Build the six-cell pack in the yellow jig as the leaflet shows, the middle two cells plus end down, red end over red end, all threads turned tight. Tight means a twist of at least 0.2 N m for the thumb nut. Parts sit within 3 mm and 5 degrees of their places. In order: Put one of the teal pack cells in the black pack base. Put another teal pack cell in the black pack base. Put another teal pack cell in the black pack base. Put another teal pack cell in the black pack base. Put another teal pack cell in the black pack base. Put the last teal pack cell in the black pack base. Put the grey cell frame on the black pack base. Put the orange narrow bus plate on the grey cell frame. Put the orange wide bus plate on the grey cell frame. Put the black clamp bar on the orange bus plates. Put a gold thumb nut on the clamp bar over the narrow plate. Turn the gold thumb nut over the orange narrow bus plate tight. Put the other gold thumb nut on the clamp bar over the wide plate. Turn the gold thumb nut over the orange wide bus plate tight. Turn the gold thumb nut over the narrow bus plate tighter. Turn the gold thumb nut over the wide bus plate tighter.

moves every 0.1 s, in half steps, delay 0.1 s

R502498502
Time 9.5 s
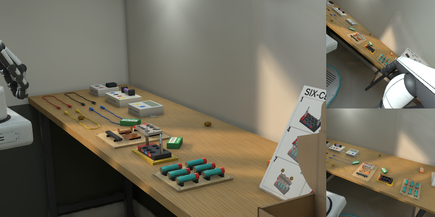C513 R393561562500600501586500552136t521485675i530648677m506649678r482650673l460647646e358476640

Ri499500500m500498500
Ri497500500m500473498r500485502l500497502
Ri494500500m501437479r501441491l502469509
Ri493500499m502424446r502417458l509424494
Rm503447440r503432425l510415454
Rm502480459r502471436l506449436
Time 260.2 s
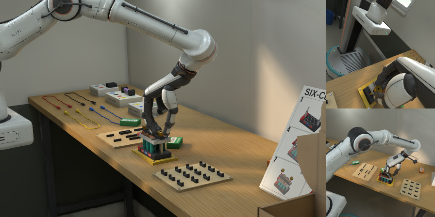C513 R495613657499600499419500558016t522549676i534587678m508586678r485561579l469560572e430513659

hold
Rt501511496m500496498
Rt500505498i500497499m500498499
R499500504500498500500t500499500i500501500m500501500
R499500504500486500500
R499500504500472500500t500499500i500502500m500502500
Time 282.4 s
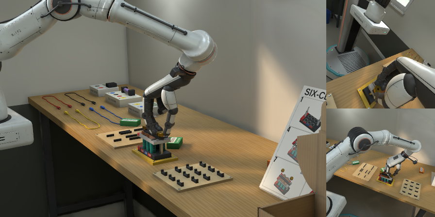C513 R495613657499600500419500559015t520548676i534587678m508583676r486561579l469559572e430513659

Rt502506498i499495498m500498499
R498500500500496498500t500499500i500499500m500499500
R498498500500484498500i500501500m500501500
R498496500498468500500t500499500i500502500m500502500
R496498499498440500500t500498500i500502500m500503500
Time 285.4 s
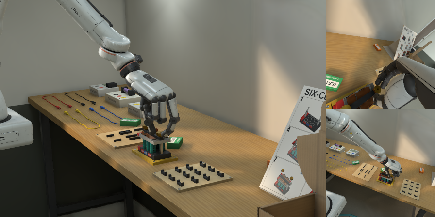C513 R494613656500600500587500450024t521544676i533589678m509589678r486557593l469556584e388476671

Rt500503500i500501500m500496500
Rt500501500i500499500m500499500l501500500
Rt501506498i499496498m500498498r500501498l501500498
Rt501509497i499493498m500497498r500500496l501501496
Rr500500496
R498498502500504500500t501508498m500497499r500500496l501501496
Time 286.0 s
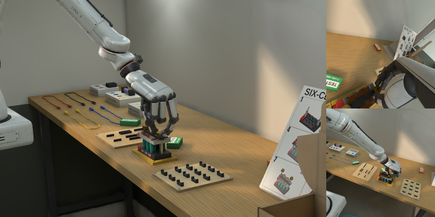C513 R494613656500600500587500450017t521547676i534587678m509584677r486557590l470556581e388476671

R500498502500536500500r500500496l501501497
R500498502500572500500r500501496l500501497
R500498502500592500500t501509498i499493498r500501496l500501497
R500500502500598500500t502511497m499497499r499501496l500501497
R499500504500606502500t503513497i499493498m499496499r499501496l500501497
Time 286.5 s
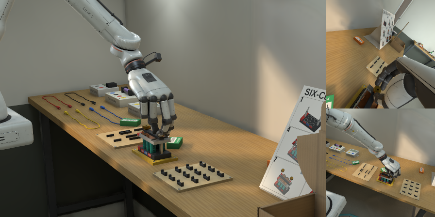C513 R494613657501600500549500413016t520547676i534586678m509583677r486558584l470558576e394479675

R499500504502608502500t503514496l500501497
R502500502502608502500i498492498r500502498
R502500500502608502500m500496499r500502498
R502500500502610502500
R502502500502608502500
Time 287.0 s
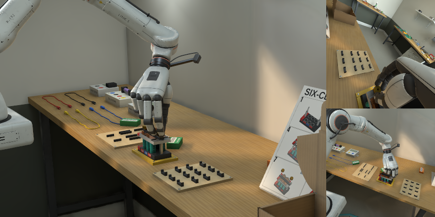C513 R494613657501600499452500412015t520548676i534586678m508583677r486560580l469559573e414493679

R500502498504608503500
R500500498504608501500
R501502496504608501500
R501502496502608498500
R499500496502610498500
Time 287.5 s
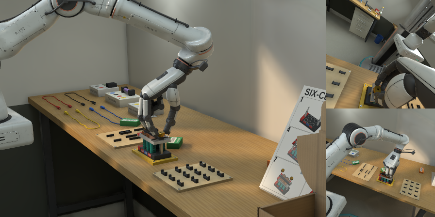C513 R495613658500600499400500494015t520548676i534586678m508583677r486560580l469559573e430511671

R499500496504608499500t504512497i498490497r499501499
R499500496504582499500
R499500496504542499500
R498500498
hold
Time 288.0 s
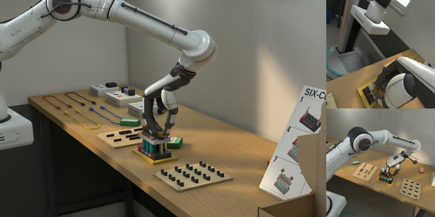C513 R495613657499600499419500559015t521548676i534586678m508582677r485561579l469559572e430513659

R498500498500500498500
hold
hold
Rt502506498i499495498m500498499
R496500497500496500500t500499500i500499500m500499500
R496498499500484500500i500501500m500501500
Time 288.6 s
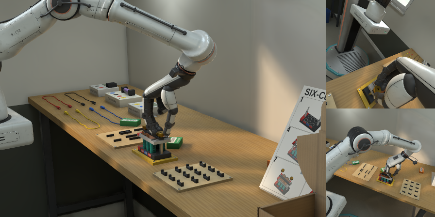C513 R495613657500600500419500559015t521548676i534587678m508583677r485561579l469559572e430513659

R498496500498468500500t500499500i500502500m500502500
R498498500498438500500t500498500i500502500m500503500
R496498501498414500500t500497500i500502500m500503500
R495498503498404500500t500499500i500502500m500502500
R495498503498400502500
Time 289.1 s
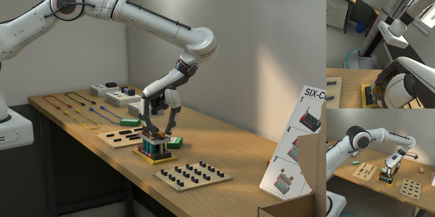C513 R495613657501600501402501520022t520545676i534590678m508586677r485561579l469559572e431514665

R495498503496400501500
R495498503496402501500t500499500m500502500r501498503l500499502
R496496501496402499500t501499500r501495505l499500505
R496496501496400499500t501498500m501502500r501498508l500499505
R496496501496400499500t501498501i500499500r500499506l502496506
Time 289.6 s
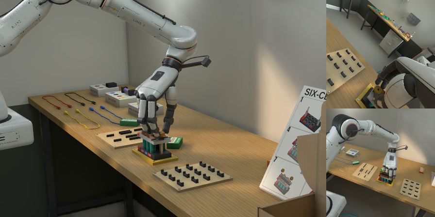C513 R495613657501600501433501426025t521544676i534591678m508589678r486557584l468559576e423502676

R496496501498402500500r500499505l502497505
R496496499498402500500m500501500r499500503l501498504
R494496499498402500500r500500503
R494498499498402498500r500500503l500500503
R496498499498402498500r500500503
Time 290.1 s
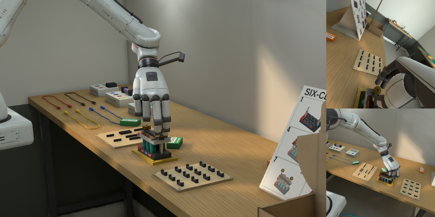C513 R494613657499600500519500402027t521542677i534590678m509590678r486556591l470555583e405486678

R496496499500402498500
R496496499500408498500r500501501
R494498499501430496500
R496502499501454496500
R498500500502476498500
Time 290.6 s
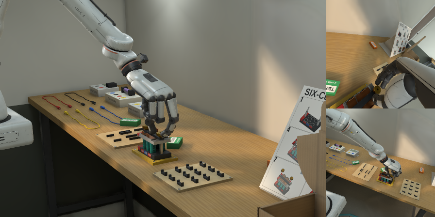C513 R494613656500600499583500444027t521542677i534590678m509591678r486557594l470555585e390477672

R498498500502492498500
hold
hold
hold
Rt500503500i499496500m500498501
Rt500506500i499494500m500496501
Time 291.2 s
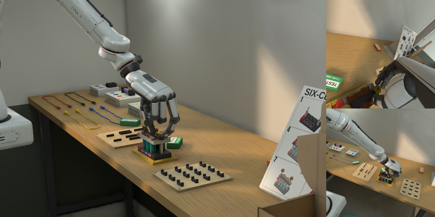C513 R494613657500600500587500450026t521542677i534590678m509590678r486557594l470555585e388476671

Rm500495500
Rt500501499i500497499m500499499
Rt500505498i500496498m500499498r500500498l501500498
Rt501509497i499494497m500498498r500500496l501501496
R498498500500504500500t501510498m500497499r500500496
R498498502500536500500t501506499i499495499m500499500r500500496l501501496
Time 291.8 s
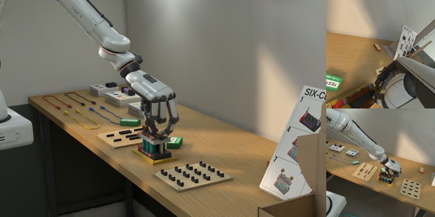C513 R494613656500600500587500450017t522547676i534587678m509585676r486557591l470556582e388477671

R500498502500572500500t500505499r500500496l501501497
R502498502500592500500t501506498i499494499m500499500r499500496l500501497
R500500502500600502500t502508497i499493498r499501496l500501497
R500500502500606502500t503511497m500498499r500501496l500501497
R499500504500606502500t503513497i498493498m500497499r500501496l500501497
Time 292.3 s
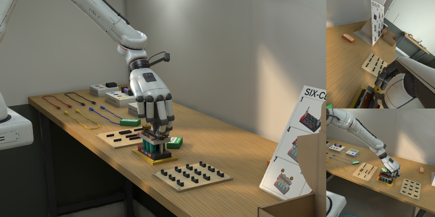C513 R494613657501600500530500405017t520547676i534586678m509584677r486558585l470558576e397481676

R500500502502606502500t503513497r500501497l500501497
R502500500502608502500t503514496i498491497m500496498r499501497l500501497
R502500500502610502500r499502498
R500500500502608502500t504514496m499496499
R500500498504606501500
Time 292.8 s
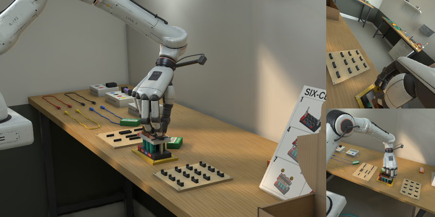C513 R494613658501600499435500424015t520548676i534586678m509584676r486559580l469559572e419498679

R500500498504608501500r500502499
R501500496504608501500
R501500496502608500500
R501500496502608498500
R499500496504608499500
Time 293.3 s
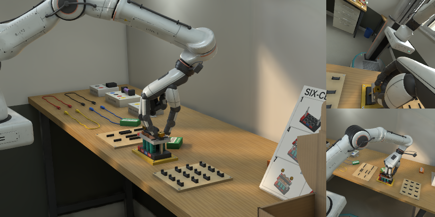C513 R495613657500600498401500515015t521548676i534586678m508583676r486561579l469559572e431514668

R499498496504584499500
R499498496504542499500
hold
Rt504511497m501498499
Rt504508498i498492498m501499499
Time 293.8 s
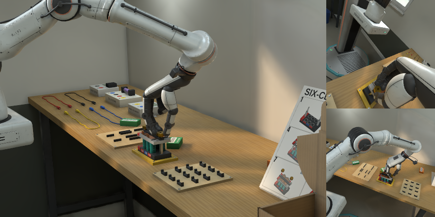C513 R495613657499600500420499559015t521548676i534586678m508583676r486561579l469559572e430513659

Rt502504499i499496499m500499500
Rt499500500i500499500m499499500
R498498500498490498500t500499500i500501500m499500500
R498496500498478498500t500499500i500501500m500501500
R498496502500454500500t500498500i500502500m500502500
R496498501500426500500t500497500i500502499m500503500
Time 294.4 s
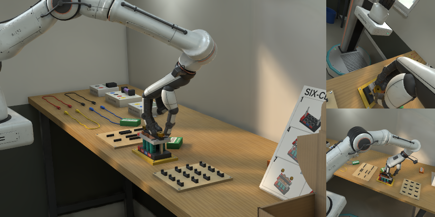C513 R495613657501600500415501553018t521547676i534589679m508584677r486561579l469559572e430513660

R495500503498406502500t500498500m500503500
R495498503496400501500
R495498505496400501500
R495496505496400499500t501499500r500499502l500499502
R495496503496400499500m501501500r500497509l501497508
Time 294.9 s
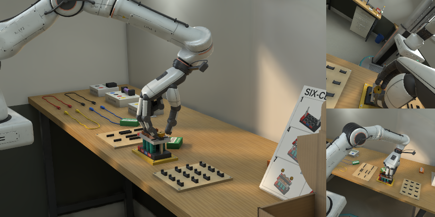C513 R495613657501600501404501474024t520544676i534591678m508588677r486561579l469559572e429510671

R496496501496402501500i499500500m501502501r500498506l501498505
R496498501496400501500t500499500r500496506l501498508
R496498501498400500500r500497505l501499506
R494496501498400500500
R494496501498402500500r500500503
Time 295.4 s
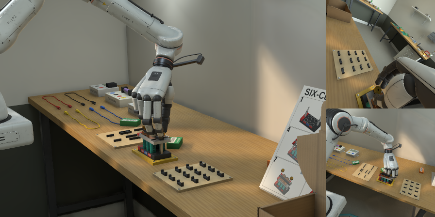C513 R495613657500600501464501407026t521543676i533591678m509590678r486556589l470556582e414493679

R496496501498400498500r500501502l500500501
R496496499498402498500r500501502
R494496499498402498500r500501502
R496498499500404498500
R496500499500418498500
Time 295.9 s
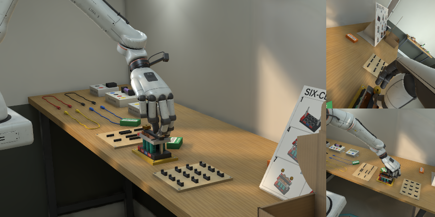C513 R494613657499600500545500411026t521543676i533591678m509590678r486556593l469556584e395480675

R496500499501440496500
R496500501501464496500
R498500502502486498500
R500498500
hold
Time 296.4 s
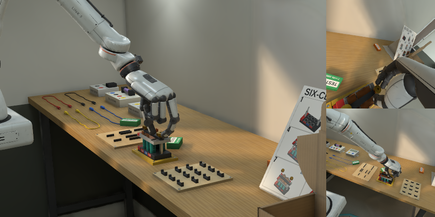C513 R494613657500600499587500450026t521543676i533591678m509590678r486557594l469556584e388477671

hold
Rt500504500i500495500m500495500
hold
Ri500495500m500495500
R498498500t500499500i500499500m500499500
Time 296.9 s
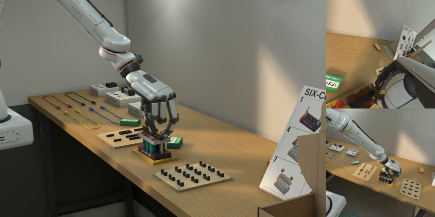C513 R494613657500600500586500450019t521546676i534587678m509586678r486557594l469556584e388477671

Rt501503499i500497499m500499499r500500499l501500499
Rt501509498i499495498m500497498r500500496l501500496
Rt501512497i499493498m500495498
Rm500495498r500500496l501501496
R498498502500516500500t501511497i499492498m500495498r500500496l501501496
R498498502500554500500t501508498i499494498m500497499r500500496
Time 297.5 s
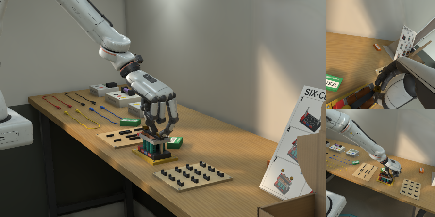C513 R494613656500600500586500449016t521548676i534587678m509583677r486557589l470556580e388477671

R500498502500584500500t501509498i498493498r500501496l500501497
R500500502500598500500t502510497m500497499r500501496l500501497
R500500502500602502500t503513496i498492497m499496498r500501496l500501497
R499500504500606502500r499501497l500501497
R499500504502610502500t503514496i499492498m500496499r499502498
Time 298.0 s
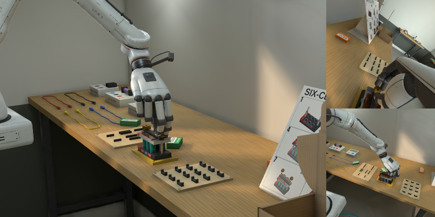C513 R494613657501600500521500402015t520548676i534586678m508582676r486557582l470558574e399482677

R500500502502608502500r499502498l500501498
R502502500502608502500
R502502500502610502500t504512497m500495498r500502499
R500502500502610502500
R500504498504608501500
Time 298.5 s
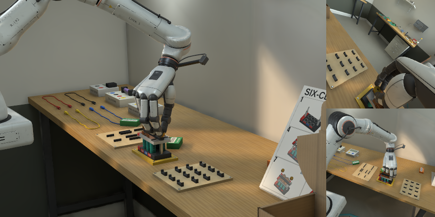C513 R495613658501600499428500431013t520549675i534586678m509583677r486560580l469559572e420499678

R500504498504608501500
R501504496504608501500
R501504496504608501500
R499502496504610499500t506511497i498491497r499501499
R499502496502602498500
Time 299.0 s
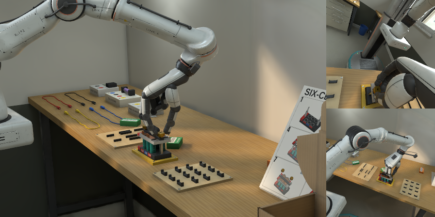C513 R495613657500600499403500525013t519549675i534586678m509583677r486561580l469559572e431514666

R499502496502564498500
hold
Rt507506499i498494498m499497499r500500501l500500501
R498504498502500498500t506503500i498496499m500499500r500499503l501499503
Rt504502500i499497499r500499502l501499502
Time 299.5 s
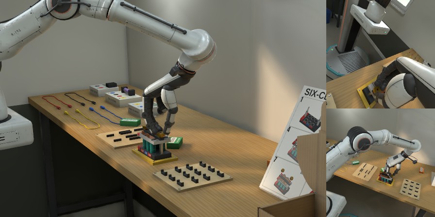C513 R495613657500600499419500559013t520549676i534585678m509583677r485561580l469559573e430513659

Rt500501500i500498500r500500499l501500500
Rt498500500i501500500m500500499l500501498
Ri500501500m500501500r500501498
Rt499499500i500502500m500502500
Rt499498499i500502499m500503500
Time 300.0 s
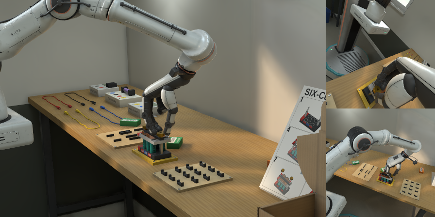C513 R495613657500600500419500559016t520548676i535587679m509584677r486561580l469559572e430513659

Rt499497499i500503499m500503500
Rt499497499m500503500
Rt500497500i500503500m500504500
R496498499t501497501i499503500m500505500r500498506l500500504
R494498499500494500500t502497501r500498505l501497507
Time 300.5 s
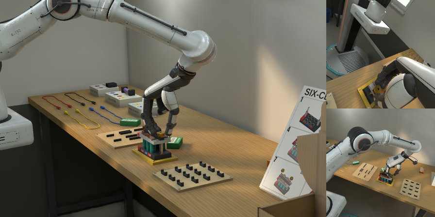C513 R495613657500600500419500559024t519544675i535591678m509589677r486561580l469559572e430513658

R494498499500460500500r500496506l502495506
R496498501498422500500m500501501r500498507l501498506
R499498504498406500500r500499506l501499506
R499498504498402502500r500501505l500501504
R497498504496402501500t501499501r500500503l501500502
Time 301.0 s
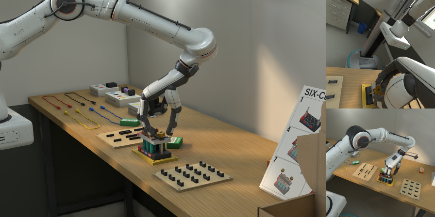C513 R495613657501600501400501507030t520541676i534593678m509593678r486557591l470555583e431513665

R497498504496404499500
R495496503496404501500
R496496501496402501500t500502500i500499501m500497500
R498496502496402499500t500504499i499500500m500498499
R498498502498408500500t501511497i499497499m500495498r500501498l500500498
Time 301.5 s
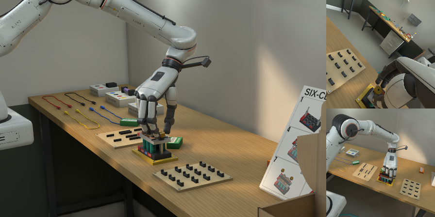C513 R495613657500600501427501432031t521541677i534593678m509592678r486557593l470555584e423502677

R495502503498432500500t500502500i500499500m500499500r500500501l500500501
R498506502498460500500t500505499i500496500m500497500r500500499l500500499
R498504500498482500500t500510498i500494499m500495499r500500496l501500496
Rt500496500i501500500m500501500r500500501l500500501
Rt500494501m500503501l500500502
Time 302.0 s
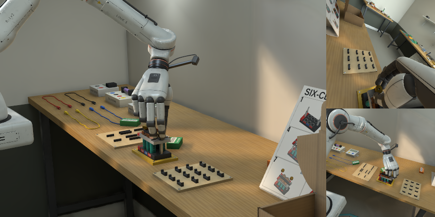C513 R495614657500600500472500404019t521548676i533588677m509588677r486557590l470555581e413492679

Rt500493501m500503501r500500503
Rt500501501i500498501m500498501
Rt500505500i500496500m500495500
Rt500506500i499494500m500494500
Rt500503499i499498499m500498499
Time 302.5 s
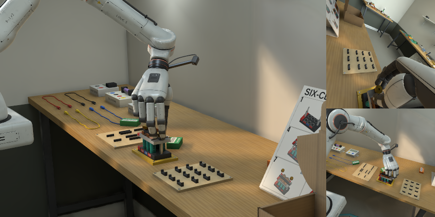C513 R495614657500600500472500404021t521545677i534587678m509587679r486557594l470555584e413492679

Rt501512496i499494498m500494497r500501498l501500498
Rt502522493i498490497m499490495r500500496l501501496
R498496500500506500500t502520494r500500496
R498496500500538500500i498490497m499490496r500500496l501501496
R498496498500574500500t502519494r500500496l501501497
R498498498502590500500t503521493i498489496m500489496r500500496l500501497
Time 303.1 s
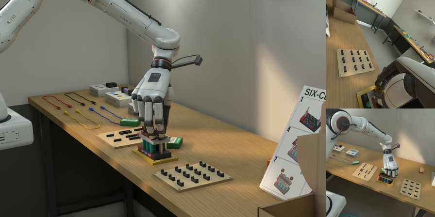C513 R495614657500600499454500411016t520548676i534585678m508586678r486557588l470557579e416495679

R498498498502588500500t505523492i498489496m500488495r500501496l500501497
R498500500502564500500t507525491m500486494r499501496l500501497
R498500502502536500500t508524492r499501496l500501497
R496498501502520500500i498491497m499487494r499501497l500501497
R496498501502514498500
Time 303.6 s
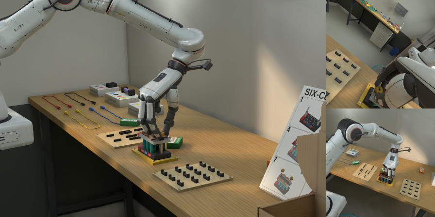C513 R495614657500600499413499452015t517548676i534583677m509586678r486558582l469559574e427507675

R498498500500510498500t509522493i498492497r500502498l500501498
R498498500500508500500m499489495
R498498500500506500500t509521493r500502499
R496498499500506500500t510521493i498491497
Rt510522493i498490497
